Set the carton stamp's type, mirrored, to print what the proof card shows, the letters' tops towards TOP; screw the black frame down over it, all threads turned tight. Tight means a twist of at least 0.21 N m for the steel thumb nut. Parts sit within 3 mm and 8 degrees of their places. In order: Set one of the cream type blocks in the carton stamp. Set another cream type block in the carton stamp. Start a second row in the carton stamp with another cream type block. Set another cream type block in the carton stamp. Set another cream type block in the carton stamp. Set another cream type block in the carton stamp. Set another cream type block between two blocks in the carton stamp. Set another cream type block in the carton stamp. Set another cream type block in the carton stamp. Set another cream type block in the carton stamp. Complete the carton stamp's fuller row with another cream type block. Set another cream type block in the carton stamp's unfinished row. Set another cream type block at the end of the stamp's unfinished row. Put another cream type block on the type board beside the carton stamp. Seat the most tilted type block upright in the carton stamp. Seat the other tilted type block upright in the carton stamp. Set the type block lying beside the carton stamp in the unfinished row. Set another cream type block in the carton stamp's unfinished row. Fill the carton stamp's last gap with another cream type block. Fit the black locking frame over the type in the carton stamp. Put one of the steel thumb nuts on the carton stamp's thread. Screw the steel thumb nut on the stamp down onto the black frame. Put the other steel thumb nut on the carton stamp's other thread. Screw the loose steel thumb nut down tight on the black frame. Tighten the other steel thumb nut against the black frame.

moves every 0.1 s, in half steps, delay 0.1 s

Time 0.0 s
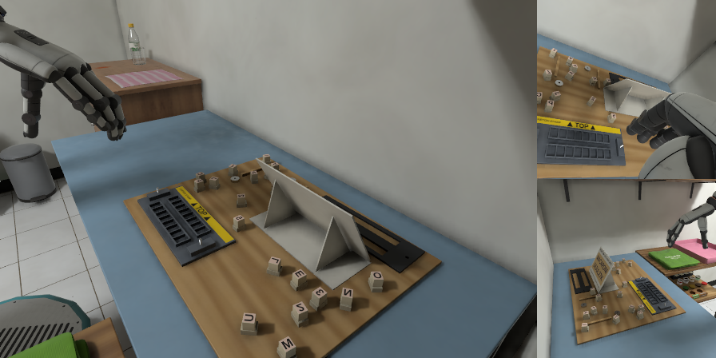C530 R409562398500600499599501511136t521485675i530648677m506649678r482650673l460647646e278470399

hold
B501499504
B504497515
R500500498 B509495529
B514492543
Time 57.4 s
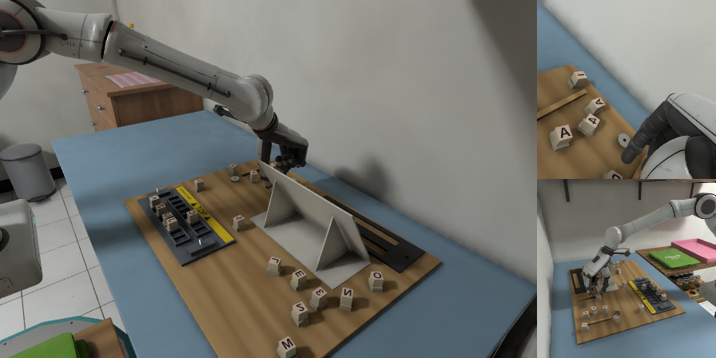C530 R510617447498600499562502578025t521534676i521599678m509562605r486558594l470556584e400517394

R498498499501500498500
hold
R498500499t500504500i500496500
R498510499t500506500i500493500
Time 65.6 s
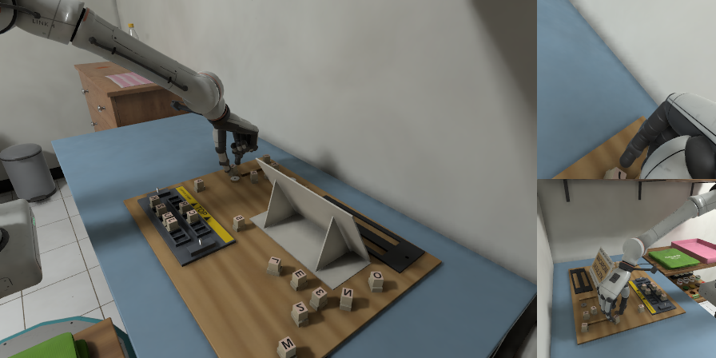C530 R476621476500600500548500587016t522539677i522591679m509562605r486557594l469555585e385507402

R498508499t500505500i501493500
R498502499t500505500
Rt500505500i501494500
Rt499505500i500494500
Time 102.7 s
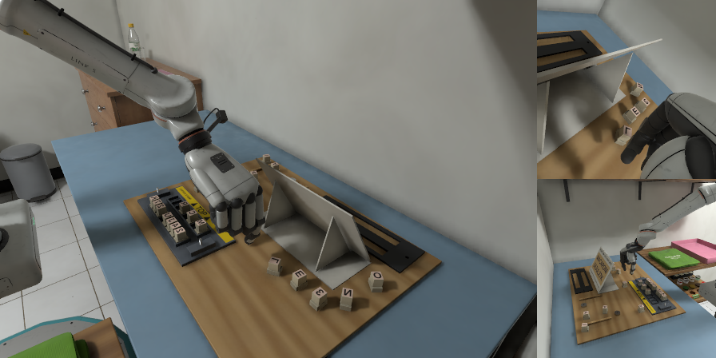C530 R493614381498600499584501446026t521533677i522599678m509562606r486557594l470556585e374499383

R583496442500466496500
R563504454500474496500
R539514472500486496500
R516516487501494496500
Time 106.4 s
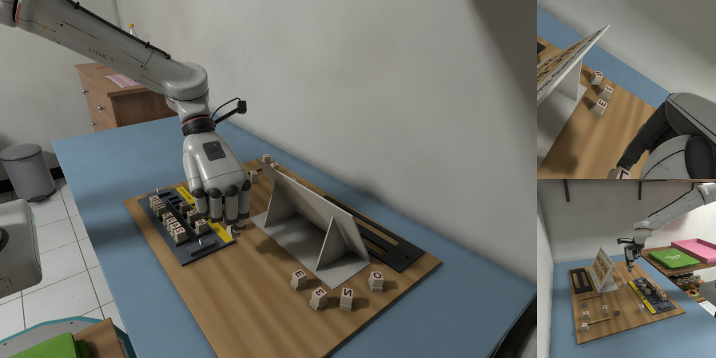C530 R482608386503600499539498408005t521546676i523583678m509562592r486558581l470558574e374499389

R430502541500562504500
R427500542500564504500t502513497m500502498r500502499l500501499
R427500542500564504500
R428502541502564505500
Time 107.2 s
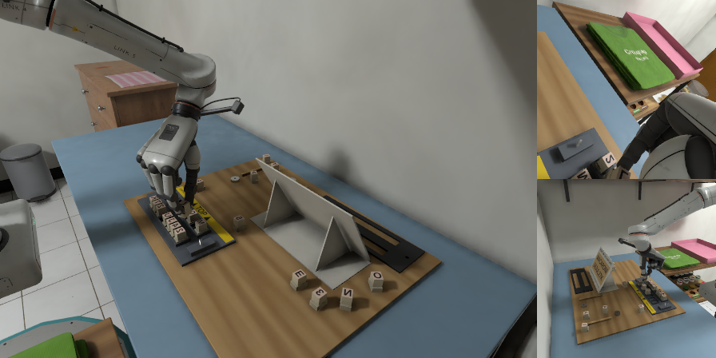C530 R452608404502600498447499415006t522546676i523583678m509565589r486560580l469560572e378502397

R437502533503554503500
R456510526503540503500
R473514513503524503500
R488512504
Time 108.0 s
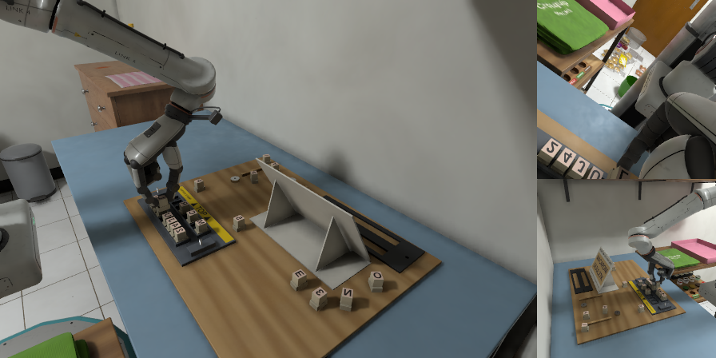C530 R440611411500600498419499441006t522546676i523583678m509565589r486560580l469560572e379503397

hold
R499498497
R500498496
hold
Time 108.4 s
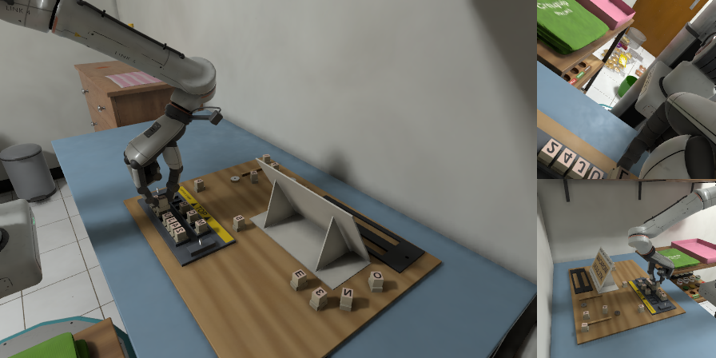C530 R440611411500600498419499441006t522546676i523583678m509565589r486560580l469560572e379503397

hold
R498500499
hold
R500506500
R499518502500502500500
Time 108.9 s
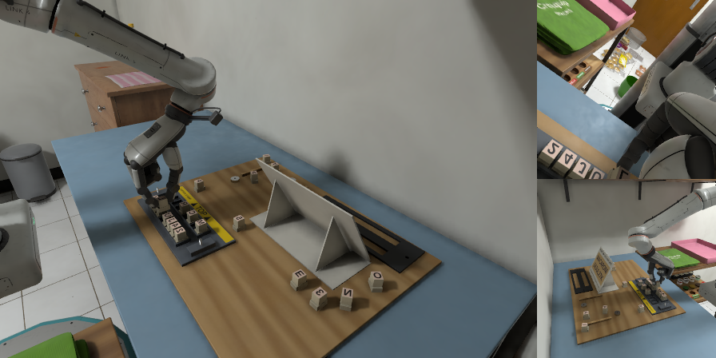C530 R440611411500600498419499441006t522546676i523583678m509565589r486560580l469560572e379503397

R499528502500504500500
R500528500
R499524497
R498518499
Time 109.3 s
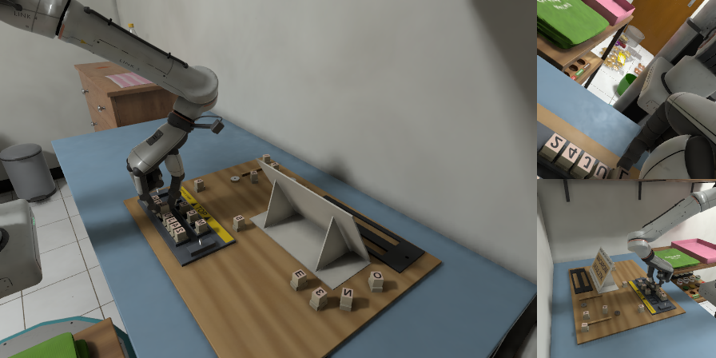C530 R440617411500600498418499442006t522546676i523583678m509565589r486560580l469560572e382505398

R498514499
R498510499
R499506497
hold
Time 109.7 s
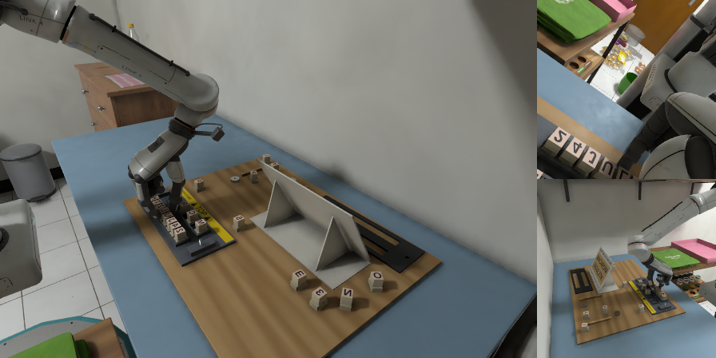C530 R440620411500600498418499442006t522546676i523583678m509565589r486560580l469560572e383505398

hold
Rt502509497i501491497r500501499
Rt501503499i500497499r500501500
Rt500499500i500501500r500499500
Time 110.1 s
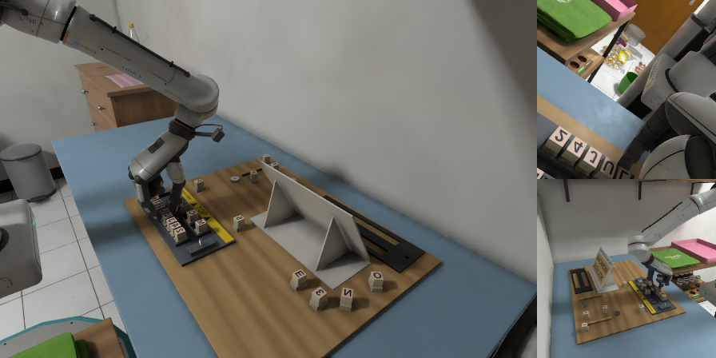C530 R440620411500600498418499442007t522546676i523583678m509565589r486561579l469560572e383505398

Rt500499500i500501500r500499500
Rt500498500i500502500
Rt500498500i500502500
Rt500496500i499504500
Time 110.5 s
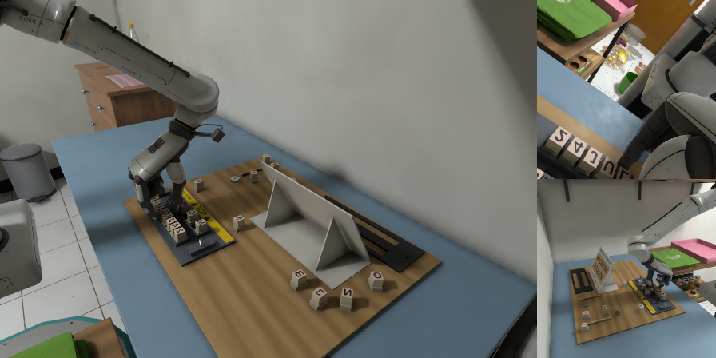C530 R440620411500600498418499442011t522543676i523586678m509565589r486560580l469560572e383505398

Rt500497500i499505500m500499502r500500502l500499502
Rt500499500m500501505r500499505
Rt500501500m500499507l501497507
R498496499m500498511r500498509l502496506
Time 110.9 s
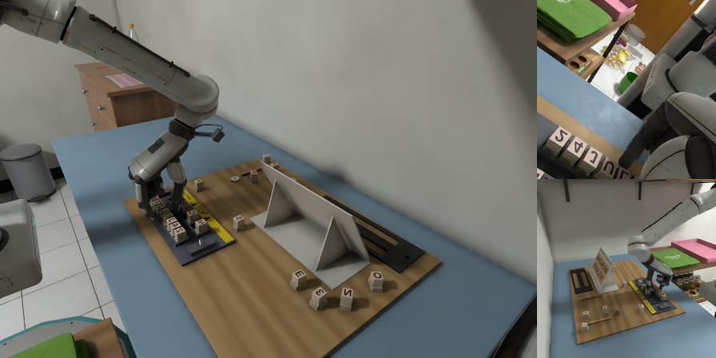C530 R440620411500600498418499442015t521541676i522591678m509564594r486559584l469558575e383505398

R498482499l501498507
R498470499m500501505r500499506l501499506
R498478499m500500503l500501504
R500492500500502500500m500500503r500500503l500500503
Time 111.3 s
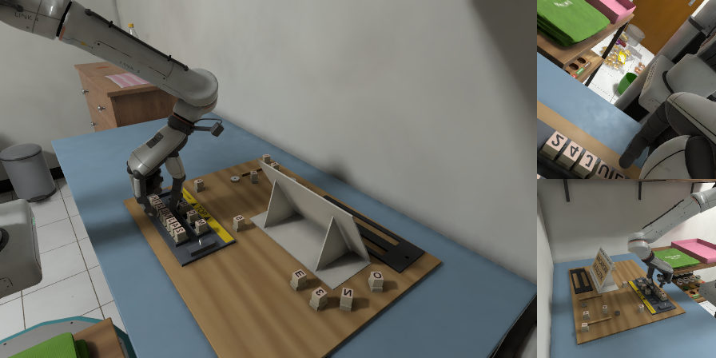C530 R440616411500600498418499442014t522542676i522591678m509563602r486557592l470555584e381504398

hold
Rm500500502
R500496496500498500500t500498500i499503500l501500500
R506486490500494500500t500492500i499508500
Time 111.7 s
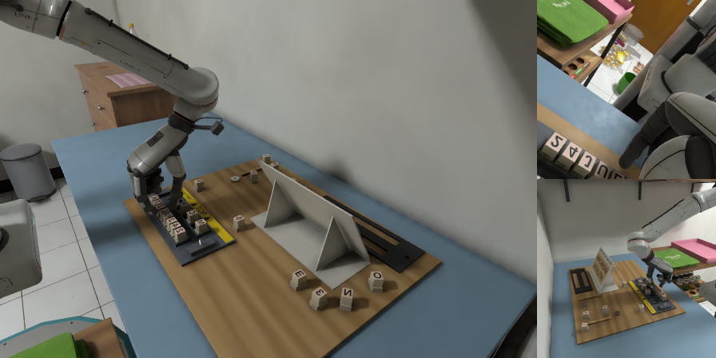C530 R440616411500600498418499443014t522541676i522591678m509562605r486557594l469556585e381504398

R517478479500488500500
R538482457500474500500
R560490435500460500500
R575492420500450500500
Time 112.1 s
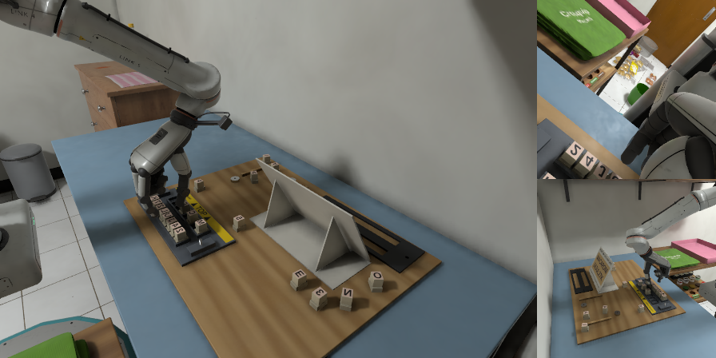C530 R448612402500600499431499428025t521534676i521599678m509562605r486557594l470556585e382504396

R581492414499446497500
R585492411499444497500
R582492412499444497500
R583490414499444497500
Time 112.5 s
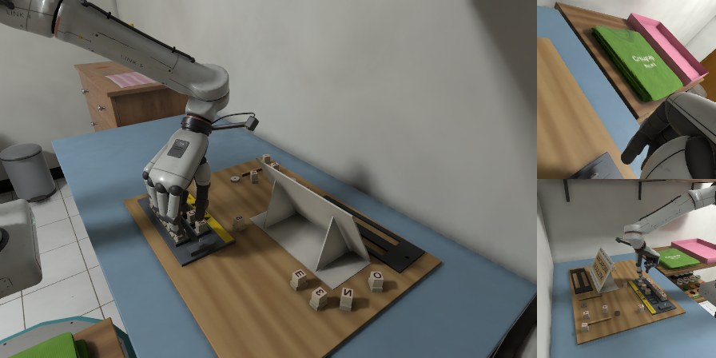C530 R467611383499600500466499406025t521534676i521599678m509562605r486557594l470556585e384504391

R586490418497444497500
R591494422498440495500
R595496428500438496500
R594496436500438496500
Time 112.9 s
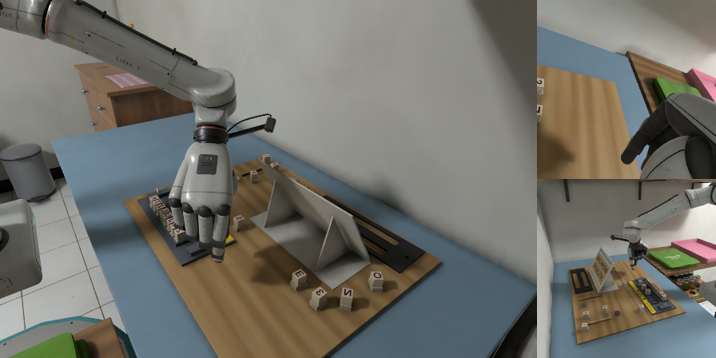C530 R487610367498600500510500401025t521534676i521599678m509562605r486557594l470556585e386505385

R595498445498438495500
R596500454498438493500
R597502461500438494500
R597502467500438496500
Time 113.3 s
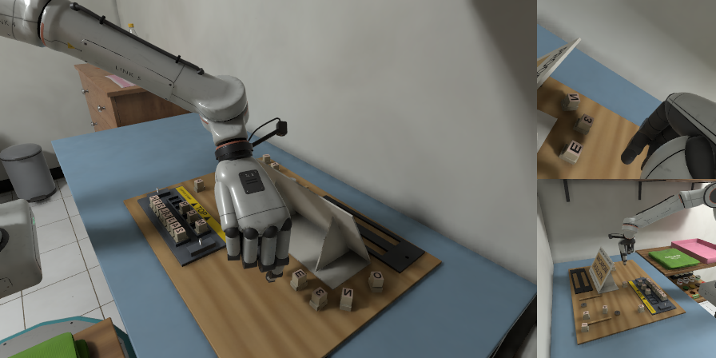C530 R508610356498600499554500416025t521534676i521599678m509562605r486557594l470556585e391508380

R596504473501438496500
R592504480502442494500
R586504482501446492500
R580504488501448492500
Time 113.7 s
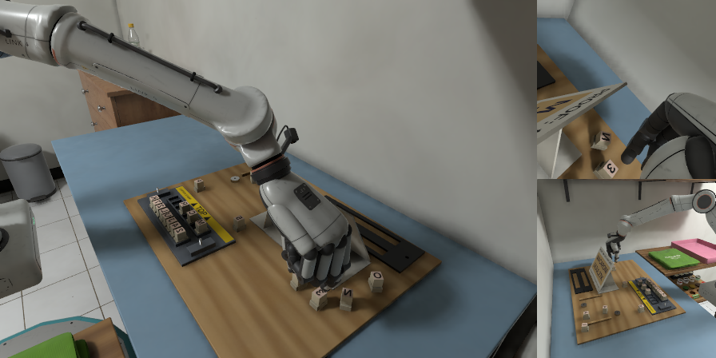C530 R528612352497600499585502448025t521534676i521599678m509562605r486557594l470556585e401516373

R574506493502452494500
R556512494502466494500
R532520495502482494500
R513514499502492494500
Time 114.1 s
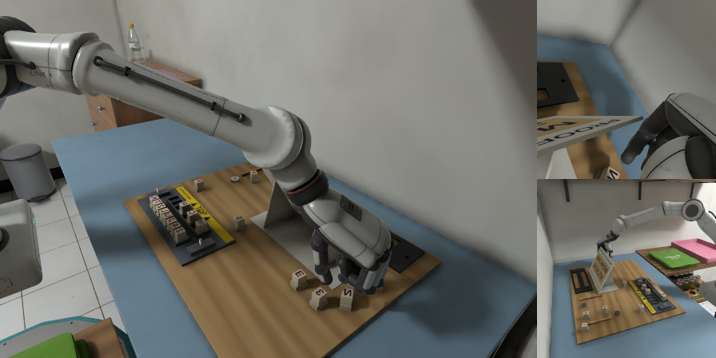C530 R540616350498600499596502472025t521534676i521599678m509562605r486557594l470556585e409526369

R504504501
hold
R497498501501500498500
hold
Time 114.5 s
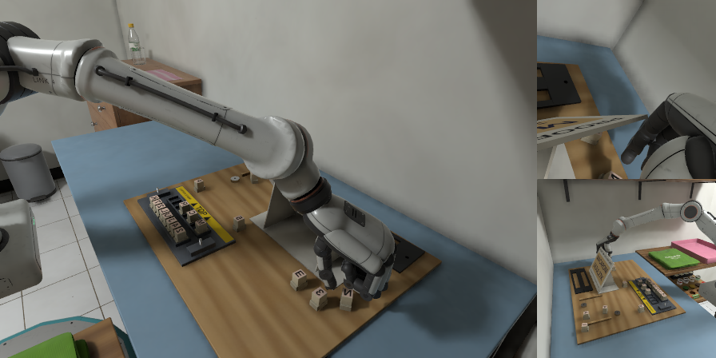C530 R541617350499600499596500474025t521534676i521599678m509562605r486557594l470556585e409526368

Rt500502500i500497499
R497500501t500505500i500493499
R497504501i500494500
R497510501500502500500t500504500
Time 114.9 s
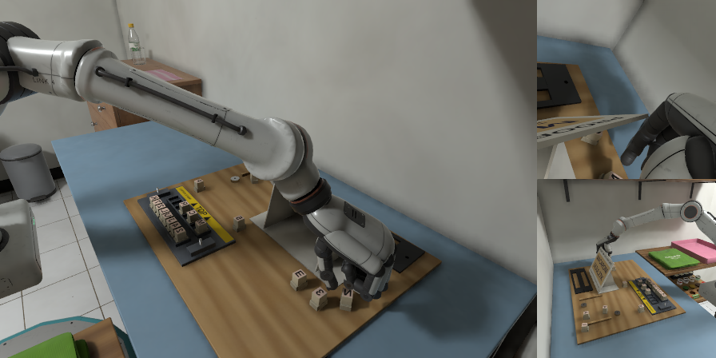C530 R541617350500600500596500474019t522538676i521593678m509562605r486557594l470556585e409526368

R496516500t500503500i500496500
R496520500t499503500i500495500
R496518500t499504500i500495500
R497510501t500504500i501495500
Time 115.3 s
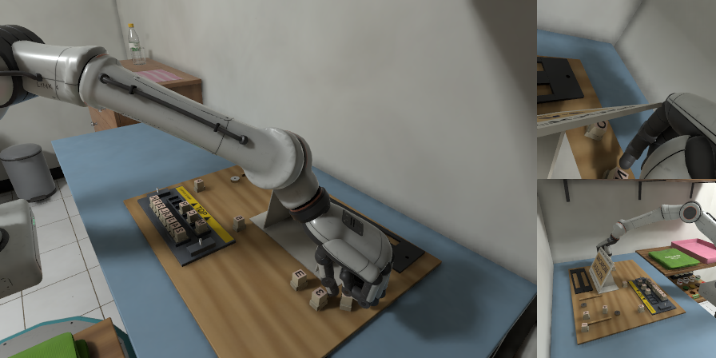C530 R541622350499600500596500473013t521541676i522589678m509562605r486557594l470556585e410527368

Rt500504500i500494500
Rt500504500i500495500
Rt500504500i500495500
R497492501t500501500
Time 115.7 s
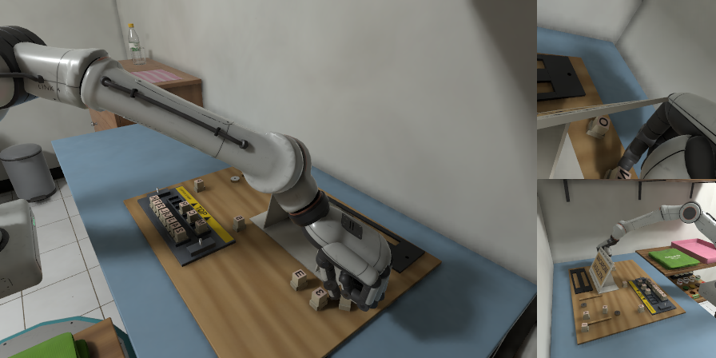C530 R541622350500600500596500473006t521545677i522583679m509562605r486557594l470556585e410527368

R497488501t501503499i501495498m500500499r499500499l500500499
R497470501t501508498i502491497m500500496r499500496l500500496
R496452500t501513496i502488495m500499495l501500496
R476436506500502500500i502489496m500500495r500500496l501501496
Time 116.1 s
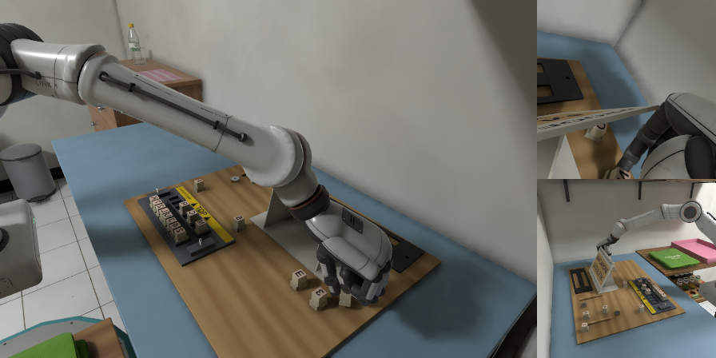C530 R541617350500600499596500473005t521546676i523581678m509562602r486557590l470556582e409525369

R448434512500506500500i501488496m500500495r500501496l501501496
R419442520500510500500t501512497m500500496r500501496
R393460527499514502500m500500496r500501496l500501497
R382474531499514502500m500500496r500501496l500501497
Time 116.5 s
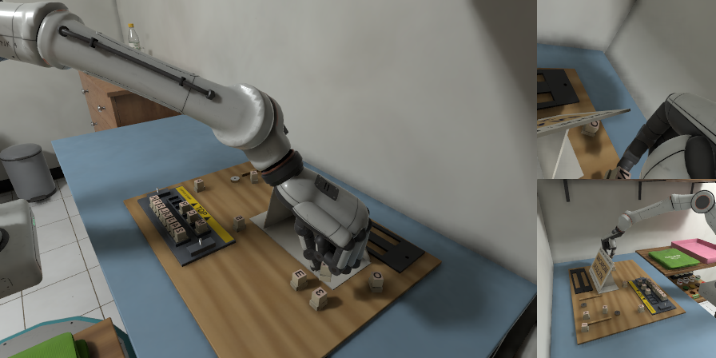C530 R525605354501600500594499466004t521546676i523581678m509562597r486558586l470557578e394510372

R378476536499514502500
R378478542500516504500m500500496r500501496l500501497
R383482546500516504500m500500496l500501497
R388488555500516504500
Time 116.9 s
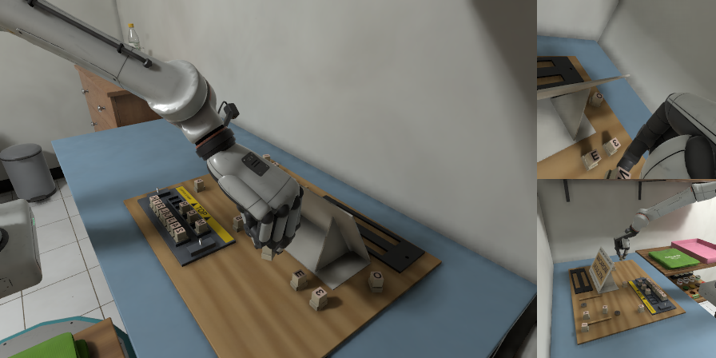C530 R499601363502600499589498455004t521546676i523581678m510563592r486559581l469559574e371497377

R391492565500518504500m500501497r499502498l500501498
R397498576500520504500
R403502582500520504500
R411508590500518504500
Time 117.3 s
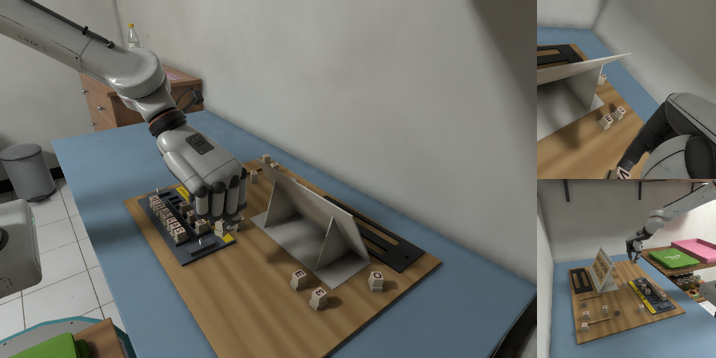C530 R477600378502600499582498443005t521546676i523581678m510564589r485560579l468560572e353493381

R419514597500518504500
R428518601500518504500
R430520606500520504500
R435522606502520505500
